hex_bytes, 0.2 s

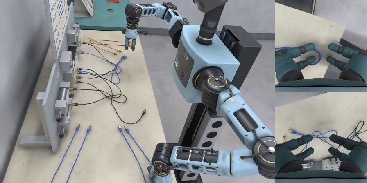R 27 655 1134, 1 100 1, -8 1 -100, 36, tips 19 -26 110, 19 26 110, -19 26 111, -19 -26 110. L 179 843 427, 12 99 5, 38 0 -93, 28, tips 19 23 110, 19 -21 110, -19 -21 110, -19 21 109. Base. Camera 842, 7 65 76, 99 -11 0

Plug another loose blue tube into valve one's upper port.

805A5886D7F77FCAB4AD38008008008008008008008008008008008007B97E46E17F877881CAFE8008008008008008008008148078007F3807800800800
